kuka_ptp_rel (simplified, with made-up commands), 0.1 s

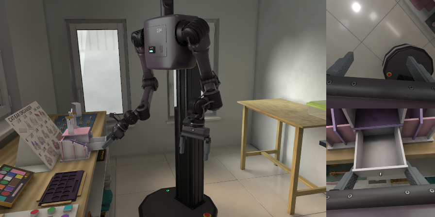R joints -16 5 -39 83 58 -26 20, 393 -169 769, 64 -37 -67, -49 -87 1, 89. L joints -30 -8 43 116 -61 -68 30, 245 371 832, 17 3 -99, 17 -99 0, 110. Torso joints 850. Base. Camera 942 1018 1251, -62 -75 -22, -77 64 -3

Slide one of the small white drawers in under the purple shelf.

R: PTP_REL {A1 0.47, A2 0.10, A3 0.46, A4 -0.28, A5 -0.62, A6 -0.27, A7 0.17}
R: GRIP(79.0)
